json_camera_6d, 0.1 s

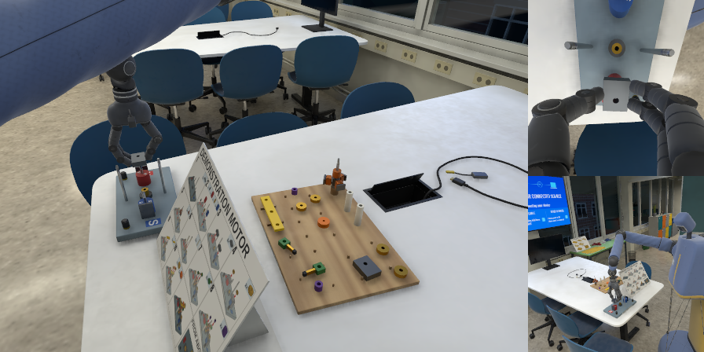R -369 -59 1031, -3 83 56, -94 17 -29, 34, tips 0 -29 176, 15 28 178, -15 28 178. Base. Camera 650, -1 -83 -56
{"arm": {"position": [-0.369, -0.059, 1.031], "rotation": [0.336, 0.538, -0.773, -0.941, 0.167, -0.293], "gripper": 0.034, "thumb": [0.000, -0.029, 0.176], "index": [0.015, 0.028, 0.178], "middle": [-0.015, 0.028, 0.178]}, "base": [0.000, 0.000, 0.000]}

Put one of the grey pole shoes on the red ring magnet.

{"arm": {"position": [-0.370, -0.053, 1.035], "rotation": [0.336, 0.545, -0.768, -0.941, 0.165, -0.295], "gripper": 0.020, "thumb": [0.000, -0.012, 0.170], "index": [0.015, 0.014, 0.174], "middle": [-0.015, 0.016, 0.174]}, "base": [0.000, 0.000, 0.000]}
